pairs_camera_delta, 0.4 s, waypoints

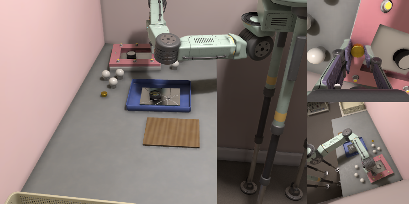R 14 -257 1780, 1 82 57, -96 17 -23, 25. Base. Camera 860, -2 -82 -57

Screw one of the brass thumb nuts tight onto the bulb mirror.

position x=-1 y=+4 z=+3 rotation rx=-0.2 ry=+0.7 rz=+0.1 grip=-9 | base forward=+0 left=+0 turn_left=+0.0
